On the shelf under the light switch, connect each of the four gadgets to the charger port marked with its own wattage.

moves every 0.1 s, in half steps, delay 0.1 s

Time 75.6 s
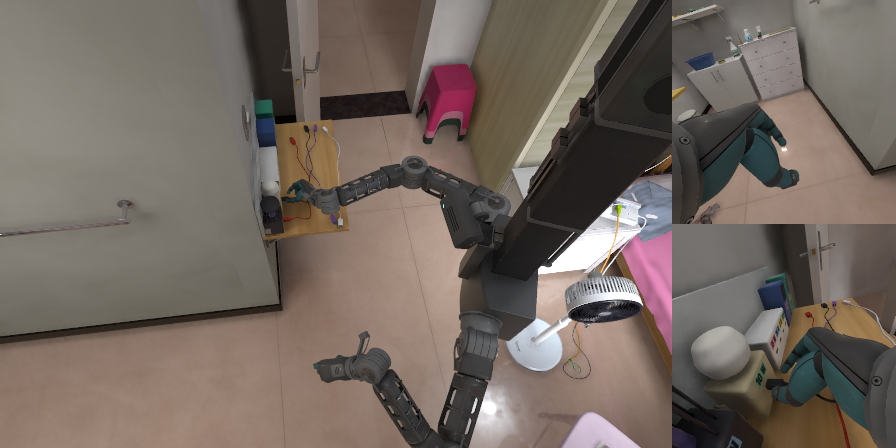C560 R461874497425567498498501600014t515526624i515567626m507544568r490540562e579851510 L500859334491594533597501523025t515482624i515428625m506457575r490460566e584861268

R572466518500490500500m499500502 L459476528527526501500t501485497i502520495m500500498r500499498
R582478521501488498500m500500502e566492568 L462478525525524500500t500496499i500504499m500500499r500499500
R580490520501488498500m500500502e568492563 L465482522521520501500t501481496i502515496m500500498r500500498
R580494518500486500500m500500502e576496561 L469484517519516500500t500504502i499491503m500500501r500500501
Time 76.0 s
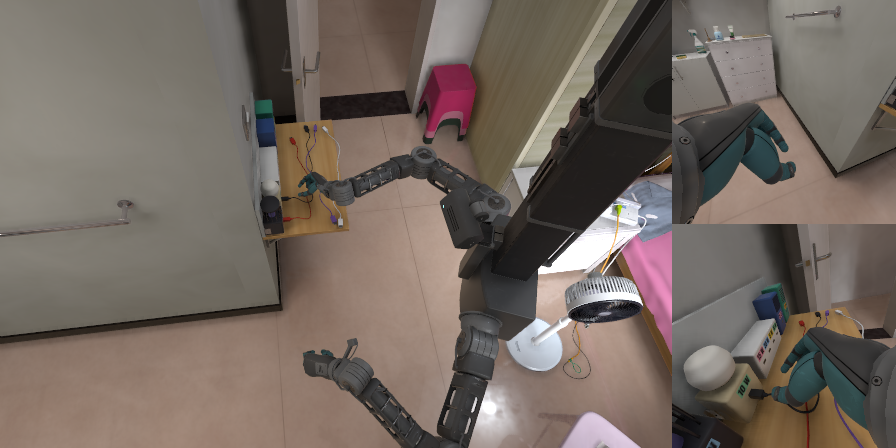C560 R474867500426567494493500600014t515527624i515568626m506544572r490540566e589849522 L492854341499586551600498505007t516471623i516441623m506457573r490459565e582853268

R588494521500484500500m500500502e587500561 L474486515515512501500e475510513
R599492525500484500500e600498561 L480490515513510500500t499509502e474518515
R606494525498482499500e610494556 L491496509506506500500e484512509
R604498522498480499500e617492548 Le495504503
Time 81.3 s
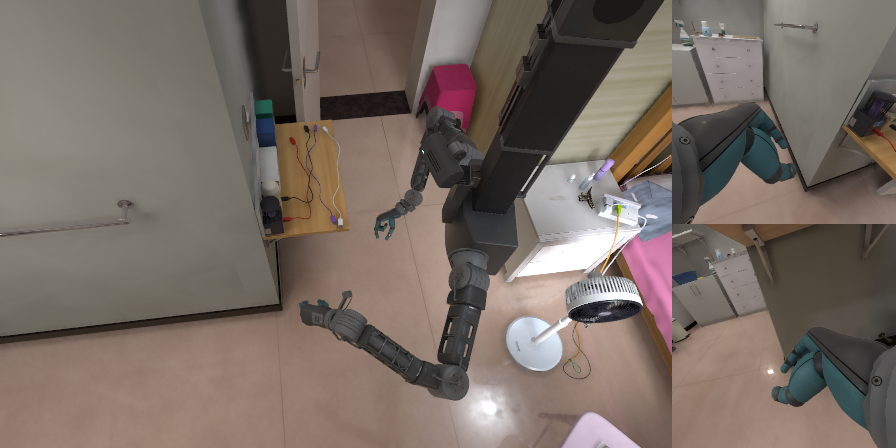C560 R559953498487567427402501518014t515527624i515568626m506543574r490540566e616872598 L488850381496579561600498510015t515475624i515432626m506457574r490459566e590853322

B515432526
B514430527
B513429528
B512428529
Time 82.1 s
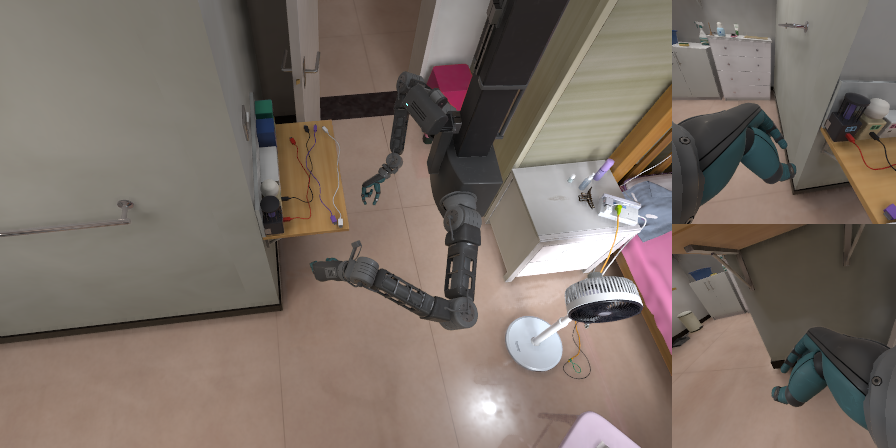C560 R546953544498567426400501503014t515527624i515568626m506543574r490540566e587872652 L495850418486579559597498525015t515475624i515432626m506457574r490459566e604853375

B504425530
B503425530
B502426530
B500427530
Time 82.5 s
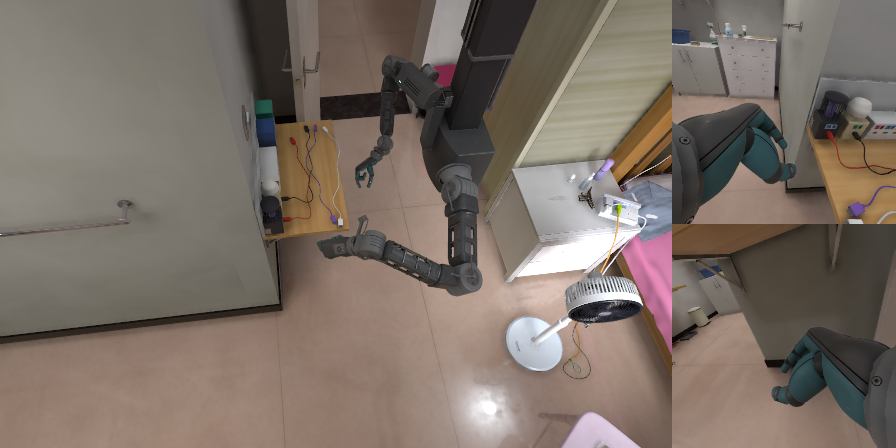C560 R540953568505567426400501494014t515527624i515568626m506543574r490540566e571872679 L500850438481579558594498533015t515475624i515432626m506457574r490459566e613853405

B498428530
B496429530
B495431530
B494433529
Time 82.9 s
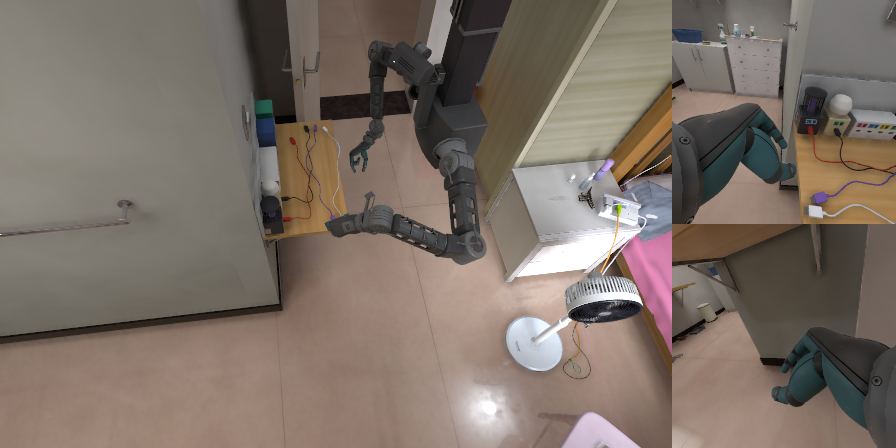C560 R534953591511567427401501485014t515527624i515568626m506543574r490540566e556872704 L506850457476579556591498541015t515475624i515432626m506457574r490459566e621853434

B493436528
B492438528
B491441527
B490443526
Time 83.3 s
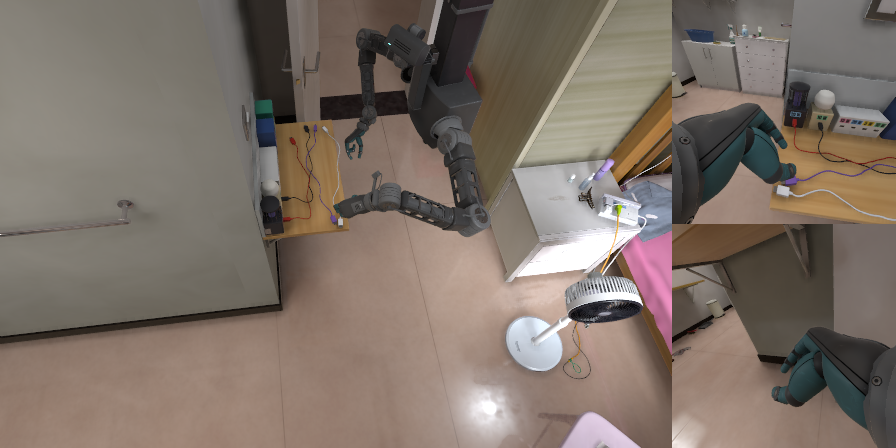C560 R530953611517567428403501477014t515527624i515568626m506543574r490540566e543872725 L512850475472579554587498549015t515475624i515432626m506457574r490459566e629853461

B489446525
B489449524
B489452523
R501500498498500499500 B489455522
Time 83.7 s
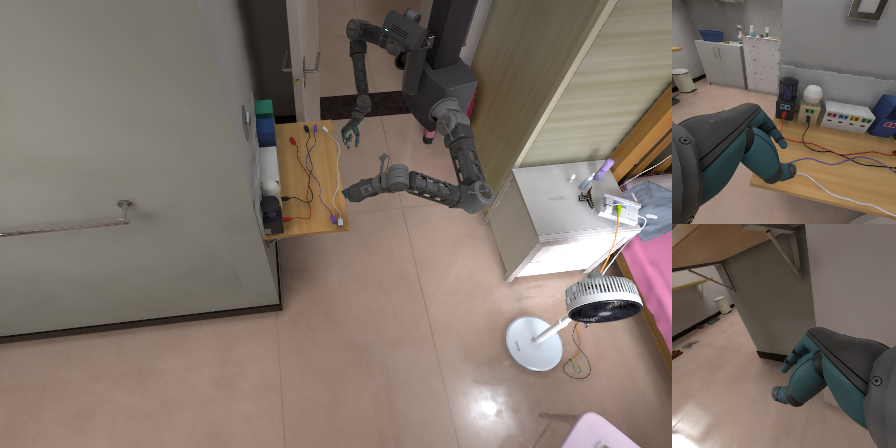C560 R527953628522567430404501470014t515527624i515568626m506543574r490540566e531872743 L519850491468579552584498555015t515475624i515432626m506457574r490459566e636853486

B489458521
B489462520
B489465518
B490468517
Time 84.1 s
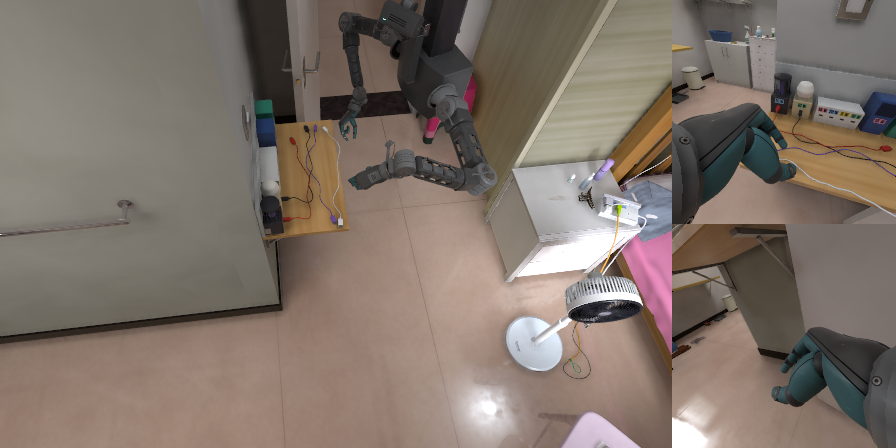C560 R524953641527567431406501465014t515527624i515568626m506543574r490540566e522872756 L525850504465579550580498560015t515475624i515432626m506457574r490459566e642853506

B491470516
B491474514
B491477512
B493480511
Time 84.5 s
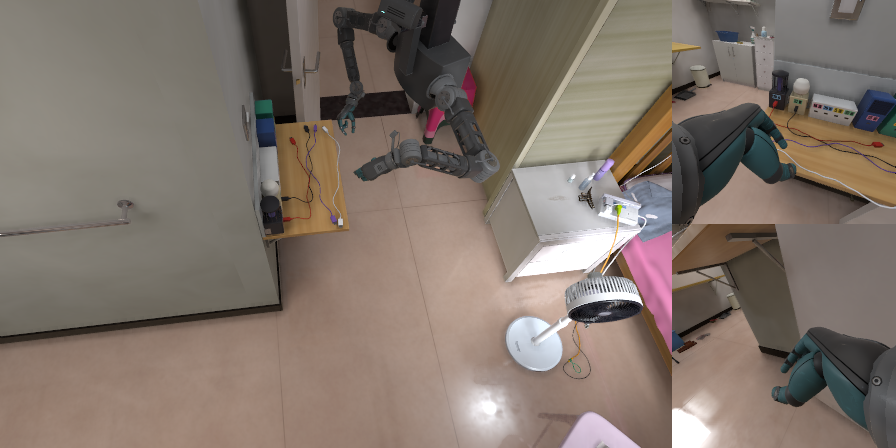C560 R523953649530567432408501461014t515527624i515568626m506543574r490540566e515872765 L529850512463579548578498563015t515475624i515432626m506457574r490459566e647853520

B494483510
B495486508
B496489506
R501500498 B497492504
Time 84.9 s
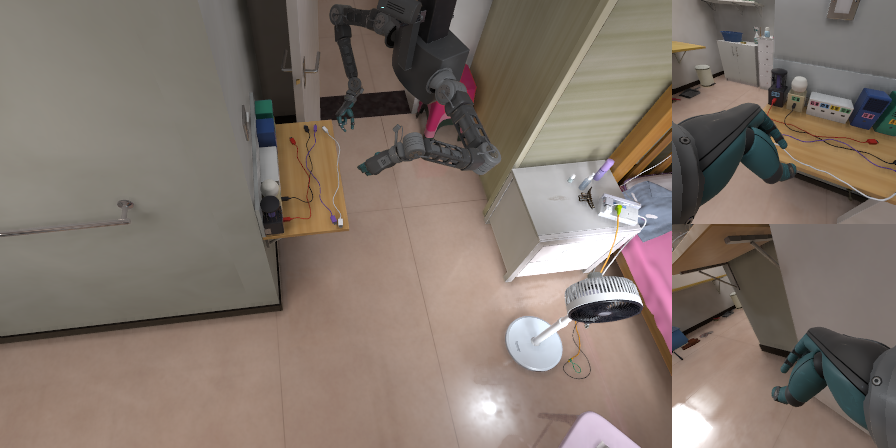C560 R522953655532567433409501458014t515527624i515568626m506543574r490540566e511872770 L532850519461579547576498566015t515475624i515432626m506457574r490459566e649853529

B497496503
hold
hold
hold
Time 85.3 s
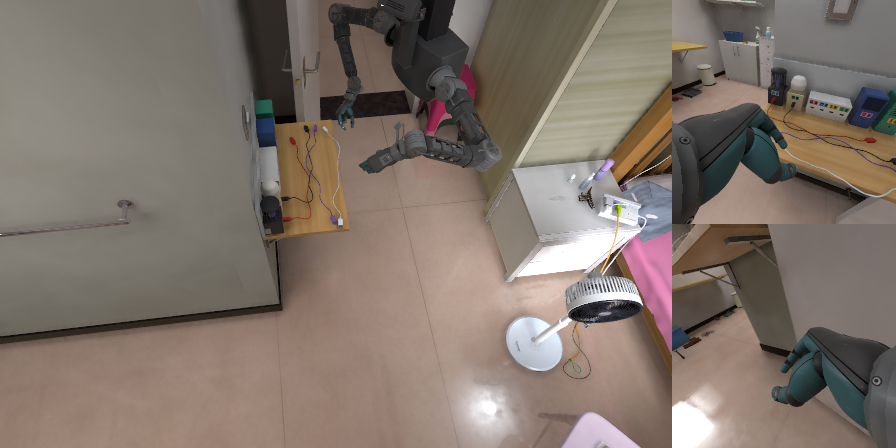C560 R522953657532567433410501457014t515527624i515568626m506543574r490540566e510872771 L534850521461579547575498566015t515475624i515432626m506457574r490459566e651853532

hold
hold
hold
hold
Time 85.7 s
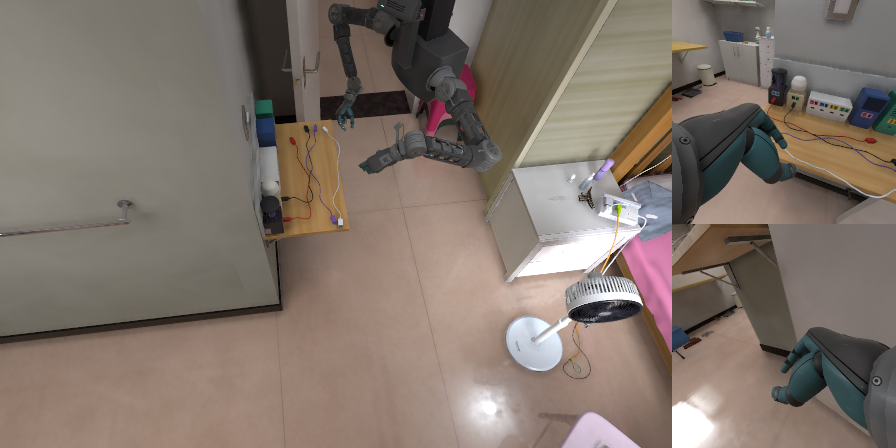C560 R522953656532567433410501457014t515527624i515568626m506543574r490540566e510872771 L533850520461579547575498566015t515475624i515432626m506457574r490459566e651853532

hold
L486506516502502501500t500502500i499497500
L473514537502504501500
L457522559503508503500t500502500
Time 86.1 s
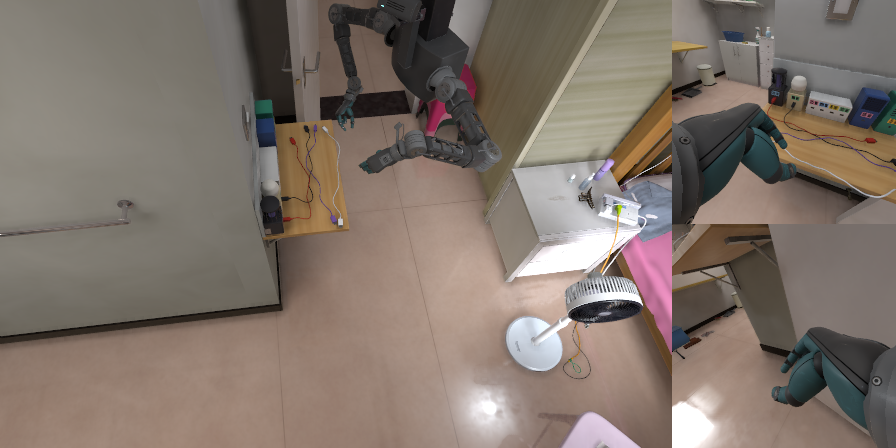C560 R522953656532567433410501457014t515527624i515568626m506543574r490540566e510872771 L533851521461579547575498566016t515475624i515431626m506457574r490459566e650854532

L444526572505510504500
L437530582505512504500
L435532586505512504500
L437532587504512506500
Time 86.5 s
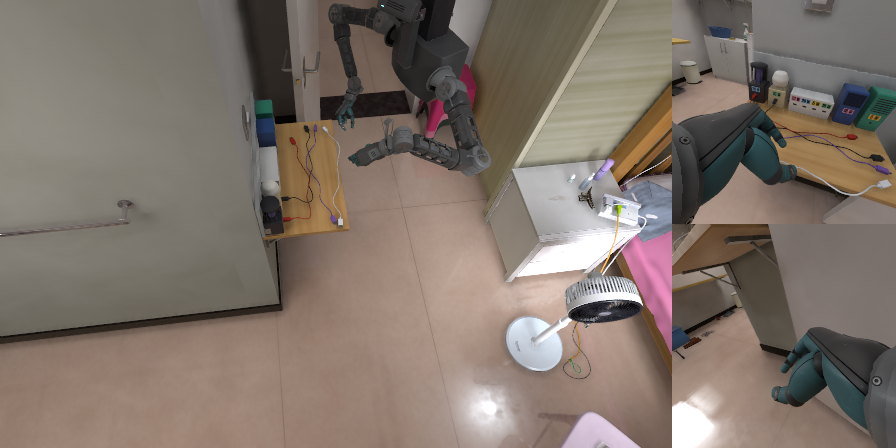C560 R522953656532567433410501457014t515527624i515568626m506543574r490540566e510872771 L523856535463577552579497561019t515477624i515429626m506457574r490459566e640862531

L438534585504510506500
L436532584505510504500
L436532584505512504500
R500500500 L436532584505512504500
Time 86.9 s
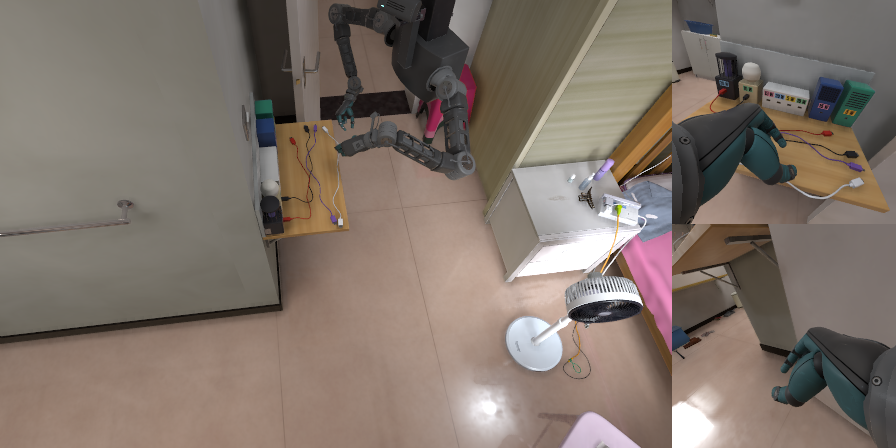C560 R522953656532567433410501457014t515527624i515568626m506543574r490540566e510872771 L510862553465574557584498554019t515477624i515429626m506457574r490459566e628871532

L438534585505510504500
L438532585507510504500
L438532585507512504500
L437532582505512504500
